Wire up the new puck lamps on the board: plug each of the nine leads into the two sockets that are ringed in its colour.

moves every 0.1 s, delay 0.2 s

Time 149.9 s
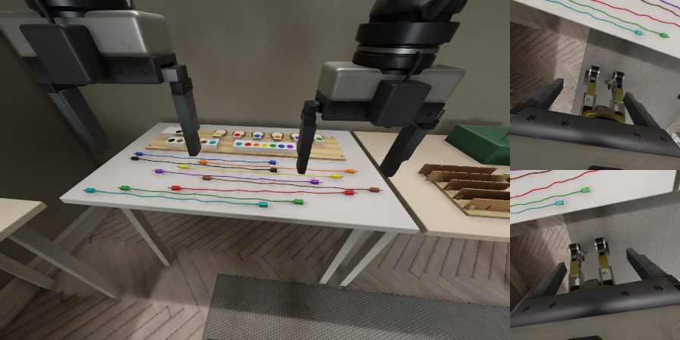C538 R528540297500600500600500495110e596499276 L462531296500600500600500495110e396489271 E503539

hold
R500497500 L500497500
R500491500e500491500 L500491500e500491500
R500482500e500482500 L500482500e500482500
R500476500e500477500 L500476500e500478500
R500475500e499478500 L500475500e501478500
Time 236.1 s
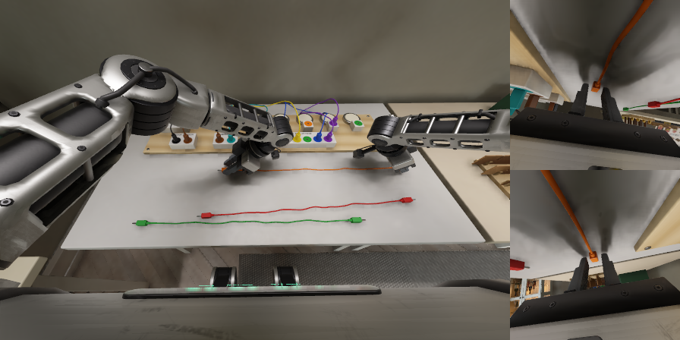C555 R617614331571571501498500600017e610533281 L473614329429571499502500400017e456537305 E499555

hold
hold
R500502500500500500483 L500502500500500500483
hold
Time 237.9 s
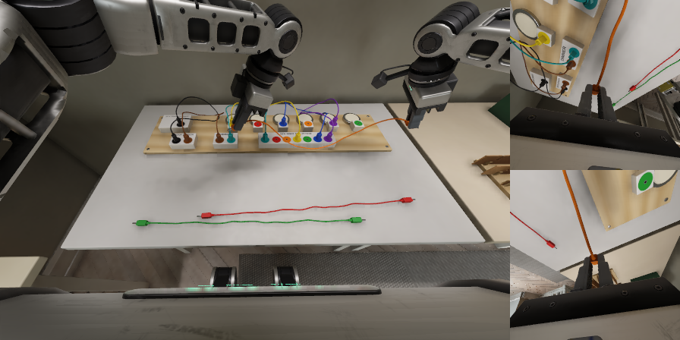C555 R600575340538592497522494597012e612519278 L486574339462592495525506403012e445513306 E499555

R461480531510515521500 L528480532511486480500
R462487530512514520500 L526486531513486481500
R464491529514514519500 L525491530515486482500
R465495528515513518500 L524496530516487482500
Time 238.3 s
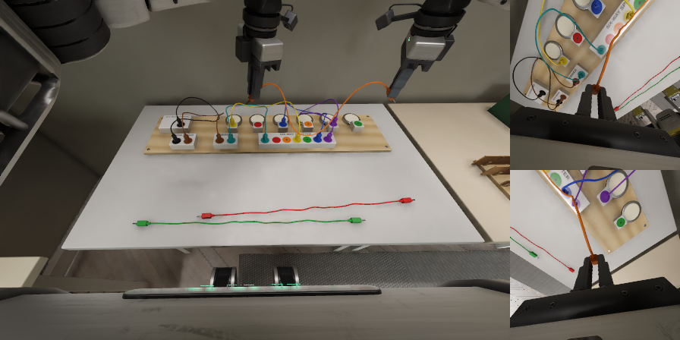C555 R581561355503600505548494587012e604516286 L499561354496600504550505414012e446510305 E499555

R466498527516512518500 L524499529517488482500
R467503527517512518500e506510496 L523502527517488482500e488504501
R468507525517511519500e507512494 L522508526517489482500e489505501
R472518522516511519500 L519519524517489482500e488513502
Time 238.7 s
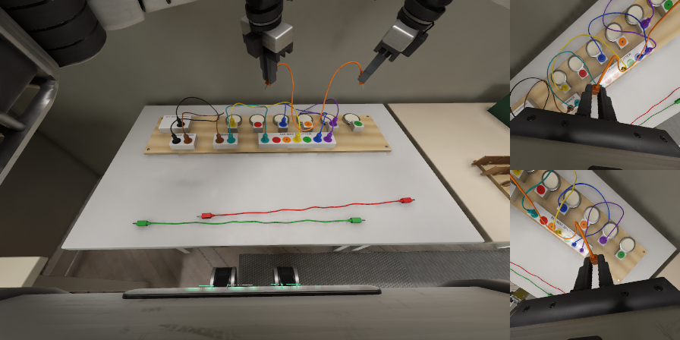C555 R567559366482595525564492576012e604518286 L508560365517595526566508425012e443512305 E499555

R477530518515510519500 L516531517515490482500
R483539510511508516500 L513540497511493485500
R488542502507505511500 L511543475508495489500
R487532498504503505500 L515532457504497494500
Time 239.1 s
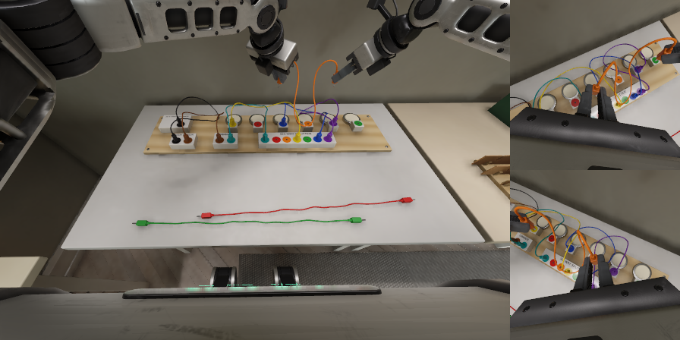C555 R555567376464578551578496563012e608526283 L517566375535578551580504440012e438517306 E499555

R484523498 L518523450
R487531499 L513531465e505514501
R494546500e493514506 L506545485e508526500
R499544501 L502544496e505526500
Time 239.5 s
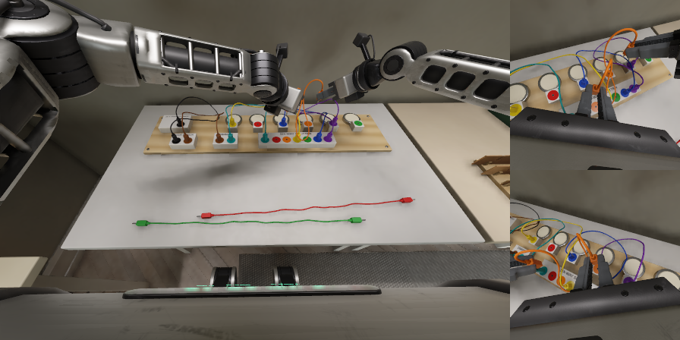C555 R548582376459570558581500558012e607535284 L524582357540570559583500444012e436524307 E499555

R500531500 L500532499
R501516499 L500516499
L500505500
hold
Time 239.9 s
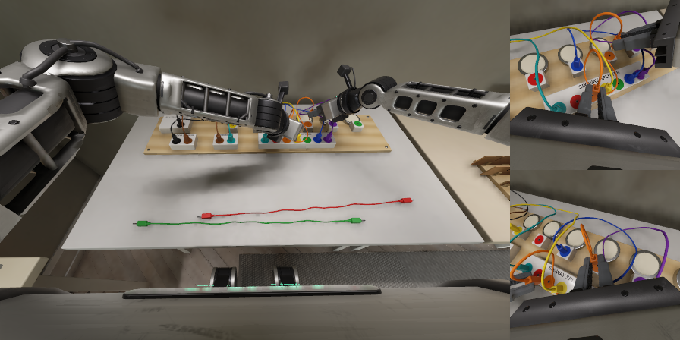C555 R547598376459571558581500558012e605539285 L525598355540571558583500444012e437533307 E499555

hold
hold
R500502499499500500500 L499502500
R500505499 L499504500499500500500
R500506499 L499505500
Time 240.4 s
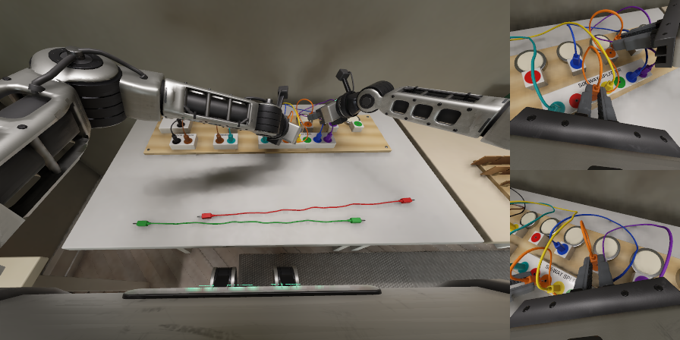C555 R547599376459571558581500558012e605540285 L525599355540571558583500444012e438534307 E499555

R500506500500500499500 L500506500
R500507499499500499500 L500507500500500501500
R501508499 L499509499499500501500
R502512497498500499500 L497511498498500502500
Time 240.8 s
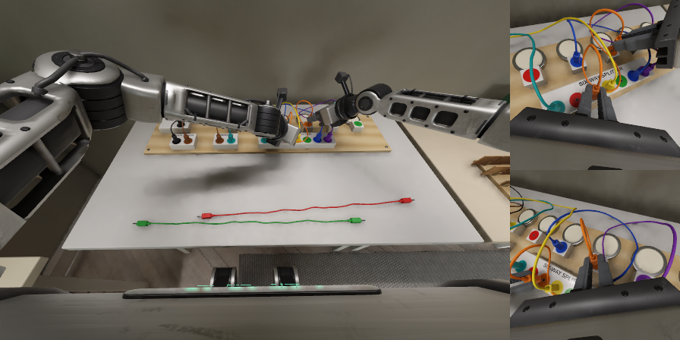C555 R547601376459571557581500558012e605541285 L524601355540571558583500444012e438535307 E499555

R502514495 L495514498
R502512495 L495512497
hold
R503510495
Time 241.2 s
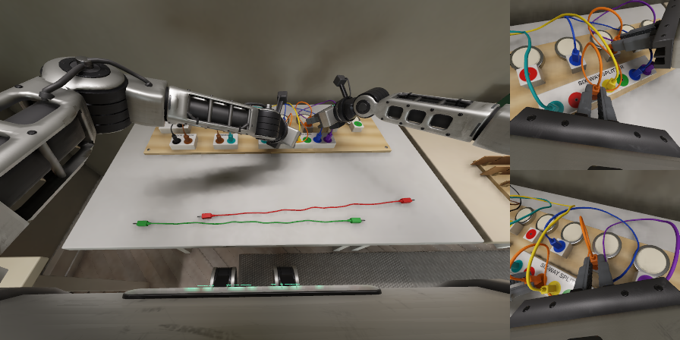C555 R547604376459570558581499558012e604542286 L525603356540570558582500443012e438537307 E499555

hold
R502511495 L495512498
R502515496 L496516498496499503500
R502520497495500497500 L497520499
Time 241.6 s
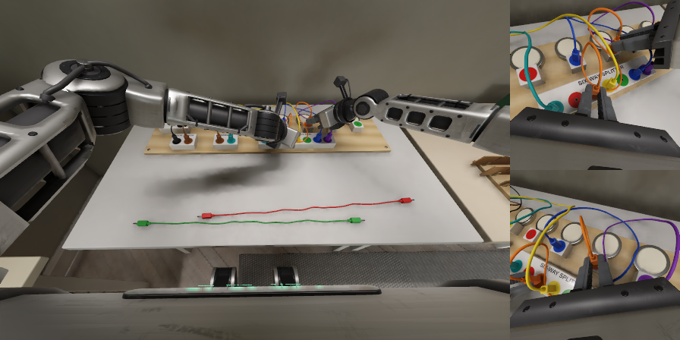C555 R547604376459570558581499558012e604542285 L525603356541570559582500443012e438537307 E499555

R502520497 L497521499
R502518496 L497519498496500503500
hold
hold
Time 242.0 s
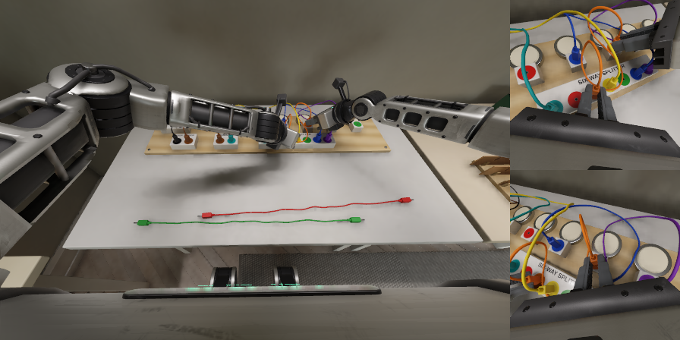C554 R547605377459570558582499558012e604543287 L525605356540570558583500443012e439539307 E499555

R501509497497499499500 L498510499498500502500
R501501498498499500510 L498502499499500501510e499495501
R501499499499500500500 L499500499
L499499500500500501500
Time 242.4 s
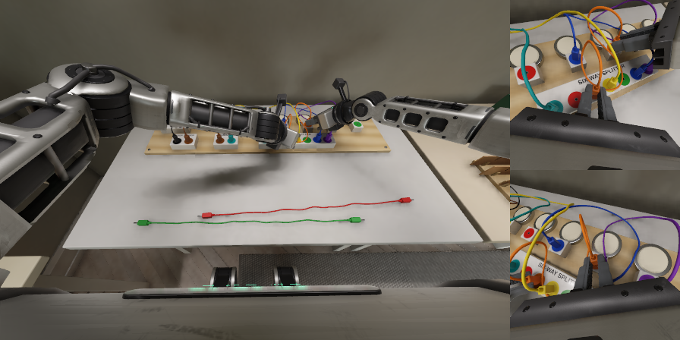C554 R547605377459570558581499558012e604543286 L525605356540570558582500443012e438539307 E499555

hold
hold
R500499499 L499500499
R501496497 L498496497
